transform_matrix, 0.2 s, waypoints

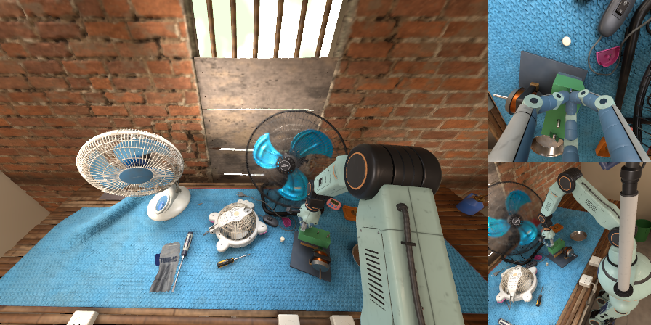R 495 -71 855, 0 0 -100, 84 -55 -1, 0, tips 0 -8 145, 6 4 143, -5 6 144. Base. Camera 57 211 1569, 80 1 -60, 1 -100 0
matrix: 0.548 0.836 -0.004 0.495 0.836 -0.548 0.003 -0.071 0.000 -0.005 -1.000 0.855; gripper: 0.000; thumb: 0.000 -0.008 0.145; index: 0.006 0.004 0.143; middle: -0.005 0.006 0.144
base: 0.000 0.000 0.000

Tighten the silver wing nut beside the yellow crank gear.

matrix: 0.808 0.589 -0.002 0.494 0.589 -0.808 0.004 -0.070 0.001 -0.005 -1.000 0.855; thumb: 0.000 0.000 0.140; index: -0.004 -0.002 0.138; middle: 0.005 -0.003 0.137
